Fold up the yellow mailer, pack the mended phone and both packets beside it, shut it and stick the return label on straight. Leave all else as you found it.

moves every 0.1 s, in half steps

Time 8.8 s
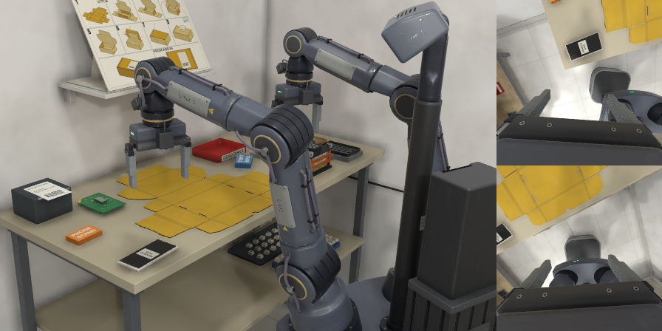C520 R531620630500600500586500552110e594585590 L453627562500600500586500552110e515586519

R503498500 L503498500
R503494500 L503494500
R503486500e500486500 L503484500e500486500
R504472498e503470500 L503470500e501470498
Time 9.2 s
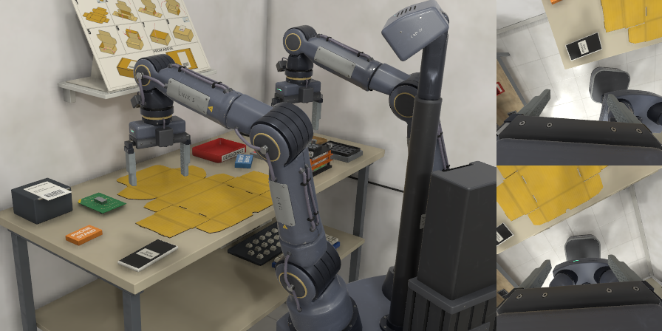C520 R531618630500600500586500552110e594584590 L452625562500600500586500552110e515585519

R506458499e501458498 L503458500e501460498
R504448501e497458500 L504448498e500456500
R503446500e496458502 L503446500e499458502
R503452500e499458502 L503450500e499458502
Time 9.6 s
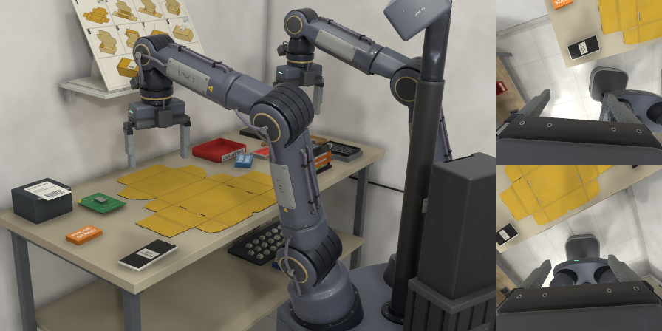C520 R532607630500600500586500552110e594575590 L452614562500600500586500552110e515576519

R503458500e500458500 L504456501e500458500
R503460500e501458498 L506458499e501458498
R504458498e501458498 L504458498e501458498
R504456498e500458500 L503456500e500458500
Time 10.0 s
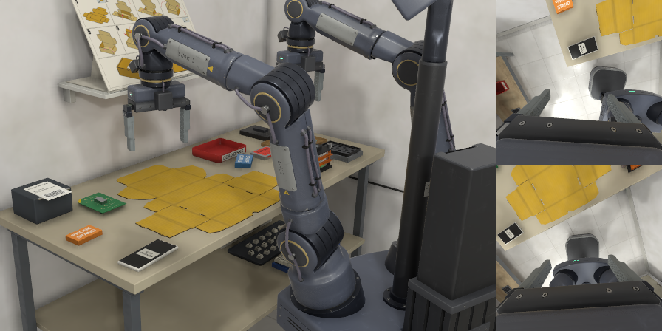C520 R532599630500600500586500552110e594566590 L453605562500600500586500552110e515567519

R503458500e502458501 L503458500e500458500
R503458500e500458500 L503456500e500458500
R503458500e501458498 L504456498e501458498
R504458498e501458498 L506458499e501458498
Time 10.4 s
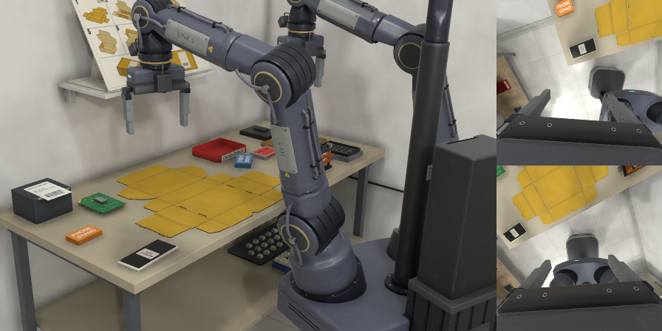C520 R531590630500600500586500552110e594557590 L453596562500600500586500552110e515558519

R504466498e504456498 L503466500e503458500
R504478501e504466498 L503478500e503468500
hold
hold
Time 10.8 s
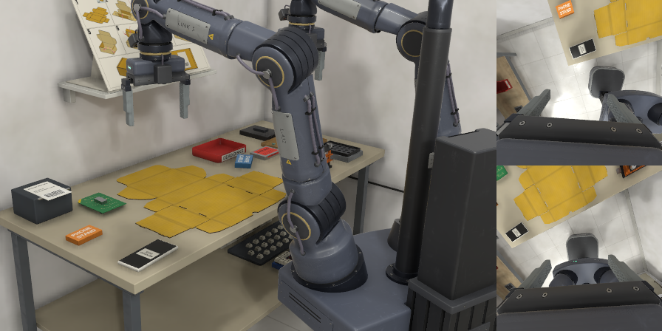C520 R532586630500600500586500552110e594550590 L453593562500600500586500552110e515551519

hold
hold
hold
B502499503
B510495513
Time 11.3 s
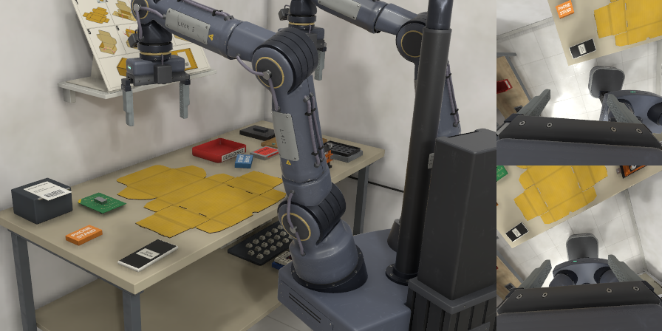C520 R531586630500600500586500552110e594551590 L453593562500600500586500552110e515551519

R503498500 B523490529
B536485546
B545481558
B551479566
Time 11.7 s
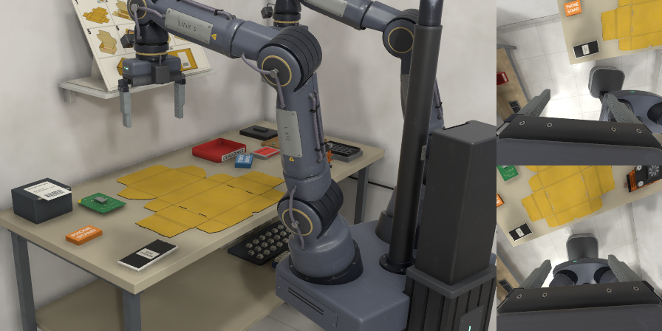C520 R520586637500600500579500562110e587551606 L450593560500600500578500562110e518551525

B551479566
B549480563
B542483555
B531487541
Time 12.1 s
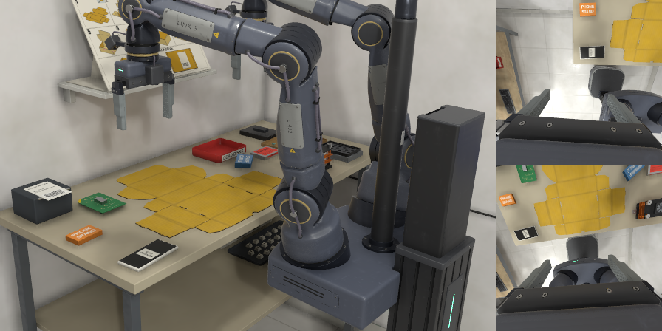C520 R501586647500600500566500575110e573551627 L446593558500600500566500575110e520551535

B517493523
hold
hold
hold
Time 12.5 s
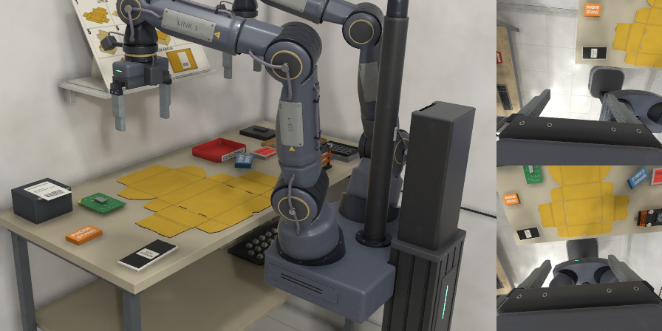C520 R497586647500600500563500578110e570551631 L446593556500600500563500578110e520551537

hold
hold
hold
hold
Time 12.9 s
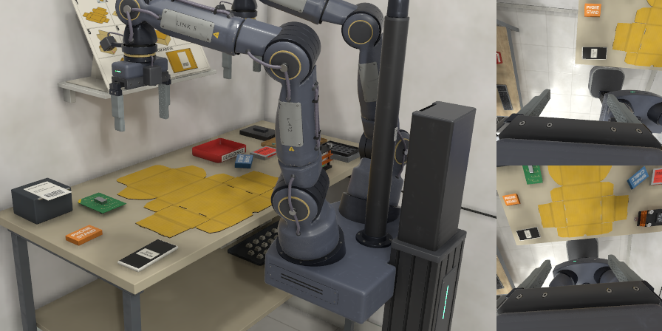C520 R496586647500600500563500578110e569551631 L446593556500600500563500578110e520551537

hold
Re496502492
Re493504482
Re491506478
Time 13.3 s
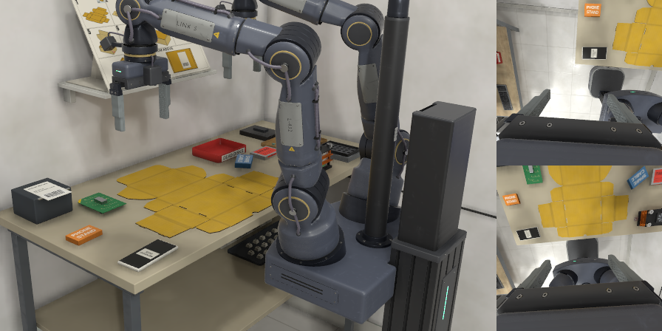C520 R496586648500600500563500578110e569551629 L446593556500600500563500578110e520551537

R511506506500500500460 L503504510500500500460
R528518516500500500460 L501518528500500500460
R550530530500500500460 L499534552500500500460
R567542541 L497548570500500500460
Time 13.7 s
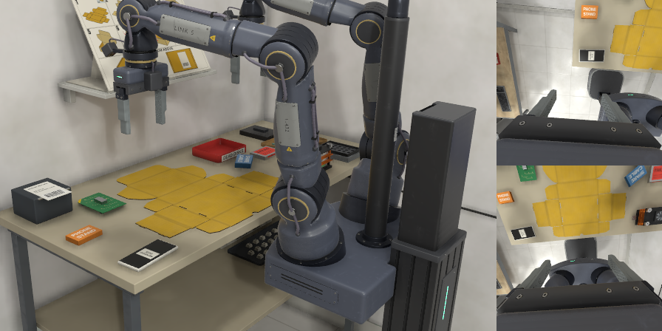C520 R503591652500600500563500578104e574550629 L445598564500600500563500578079e518552537

R581550549 L494560584503500500464
R589556552500500500460 L493568592
R590558553500500500468 L492568594503500500500
R589558555 L493566592
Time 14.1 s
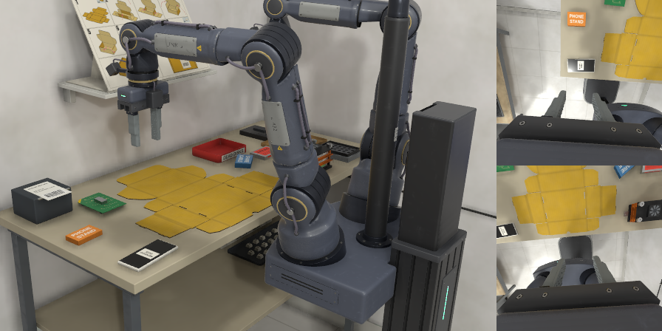C520 R521603663500600500563500578050e593547637 L443613583501600501563498578050e510552541

R583554550e590506580 L495562586
R562540537 L496546565
R547530528e553514560 L497534550503500500500
R542528524e535508517 L497530543
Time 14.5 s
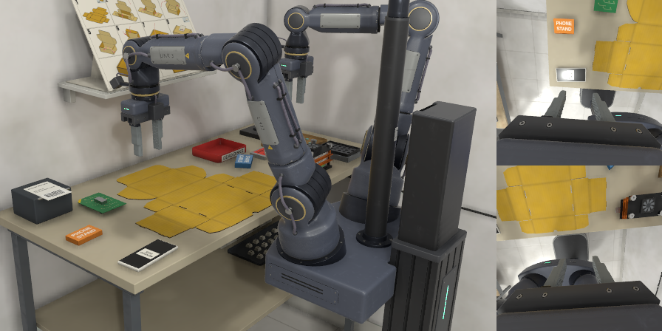C520 R533612671500600499563501578050e609549652 L442623597502600502562497578050e501554546

R542532527e520500470 L496534545
R549548542 L495548564
R544566561 L493562582501500498500
R508574569499500502500 L493566592
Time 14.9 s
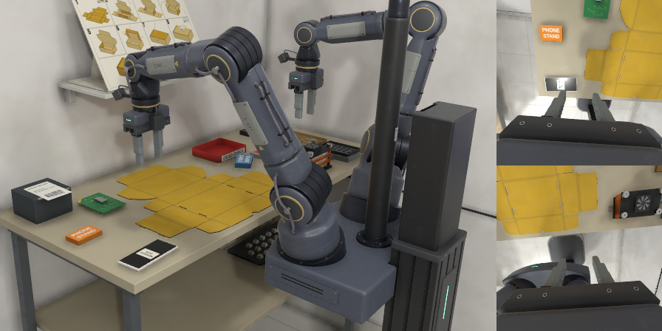C520 R542624681500600500563500578050e611549648 L440634612503600503562496578050e492556553

R474574571 L490568596503500500500
R442566564498500503500e484558696 L492566594
R425558553 L492562590503500500500
R414558548 L492564587
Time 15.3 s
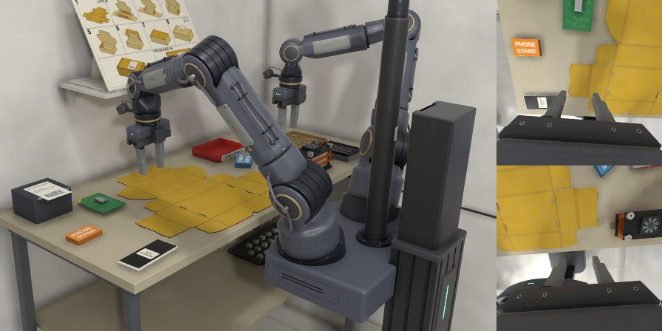C520 R529638694499600498562503578050e607560684 L438649632503600504562495578050e480563568

R413556549500500503500 L491566588
R410556552499500504500 L491570591503500500500
R412556554 L492572590
R411556551499500502500e415570559 L493578575
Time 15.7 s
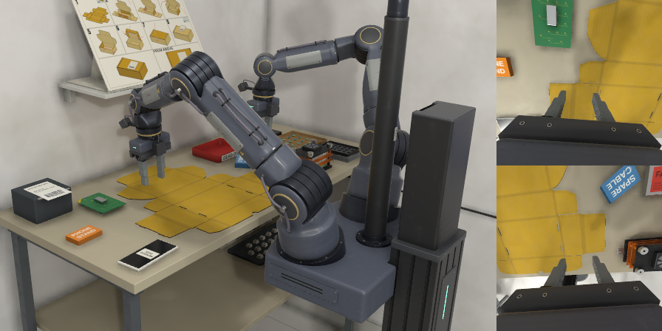C520 R509651706498600496562504578050e590574703 L436664652504600505562494578050e471574585

R411554551498500503500e418572548 L495582554503500500500
R414558550e418572536 L497578528
R417560550e419570524 L500570507
R427568543500500503500e426570519 L501552498
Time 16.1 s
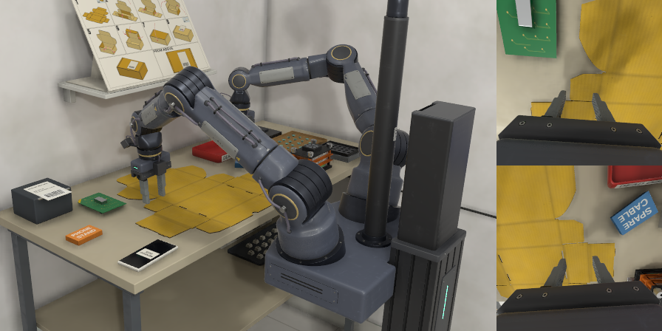C520 R491665716497600495562506578050e572589711 L435681657504600505562493578050e467585593

R443574535e439566514 L501534498
R465574523 L501524498
R484566511500500503500 L501518498
R498550503 L501512498
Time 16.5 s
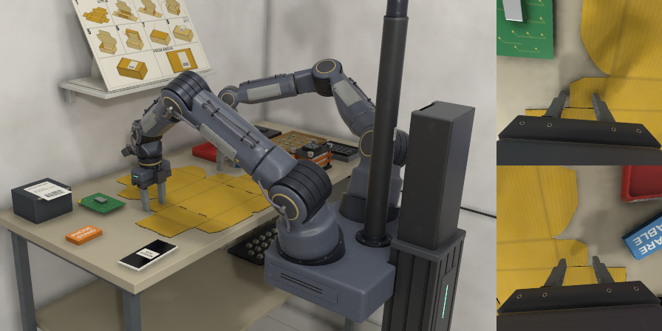C520 R484681720496600494562507578050e562601714 L435686658504600506562493578050e465587595

R503536500 L501512498
R501522498
R500516500
R500514500
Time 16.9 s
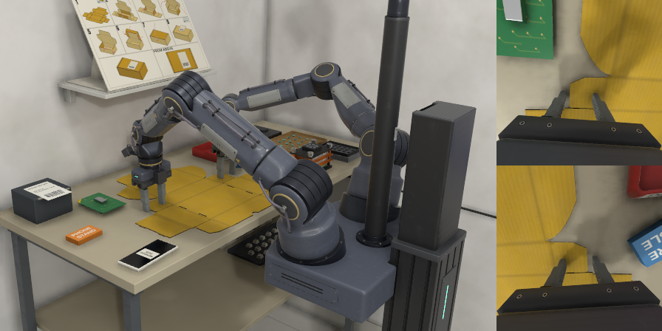C520 R485686720496600495562507578050e562604714 L435686658504600505562494578050e465588595

R500512500
hold
hold
R496504495 L505504504
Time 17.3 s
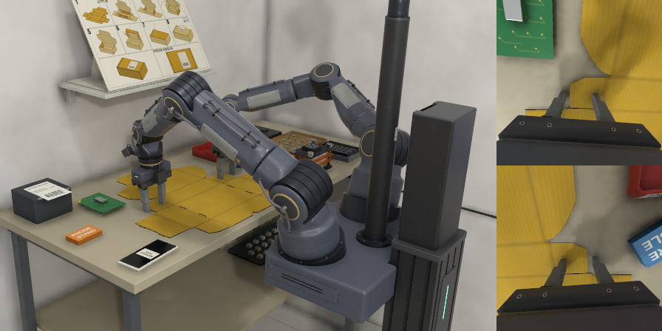C520 R485686720496600495562506578050e561604714 L435686658503600505562494578050e465588596

R490500490 L507498508
R486498485 L512498514
R486498482 L515498514
R492494484 L513494510
